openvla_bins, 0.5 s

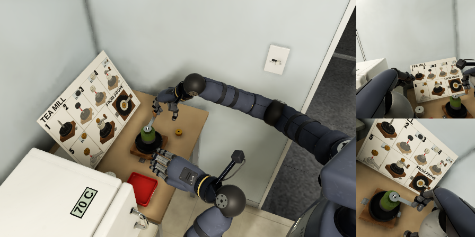R -44 -16 1211, 0 65 76, -85 -41 35, 49, tips 15 15 124, 24 79 125, 6 79 125, -10 40 65, -21 39 59. L -5 123 909, -21 -1 98, 86 47 19, 96, tips 15 12 123, 21 -106 124, 4 -106 125, -13 -107 122, -28 -104 102. Camera 1109, 0 -64 -77

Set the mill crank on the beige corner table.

76 162 149 128 125 124 129 128 128 128 128 128 128 128 128 128 128 128 128 128 128 128 128 128 128 128 128 128 255 128 128 128 128 128 128 128 128 128 128 128 128 128 128 128
